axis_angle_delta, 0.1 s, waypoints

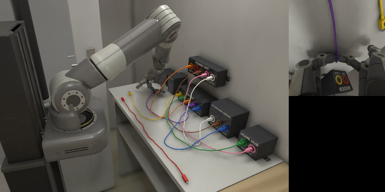R 500 500 16, 1 39 -92, -70 66 27, 5, tips 0 -16 157, 30 101 174, 0 12 160, -30 95 176. Camera 123 -699 648, 22 85 -47, 97 -25 0

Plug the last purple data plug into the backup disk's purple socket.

position: 0.4 -0.2 0.3; rotation: -0.90 -0.43 0.11 5.3; gripper: 1.2; thumb: 0.0 -0.4 0.0; index: 0.0 0.1 0.0; middle: 0.0 0.3 0.0; ring: 0.0 0.1 0.0
